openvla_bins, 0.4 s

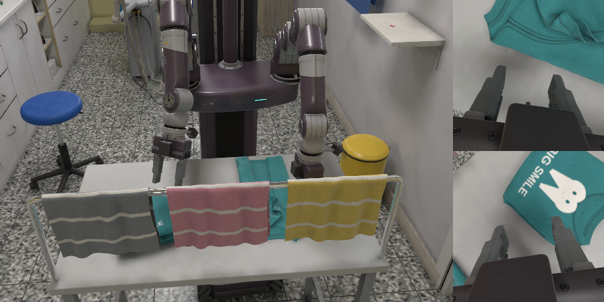R -162 83 1189, -15 97 18, -92 -21 32, 57. L 223 127 1233, -1 86 52, -24 -50 83, 56. Base. Camera 1696, -1 -82 -57

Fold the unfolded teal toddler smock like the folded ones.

128 128 128 128 128 128 154 109 126 131 134 137 162 152 128 128 128
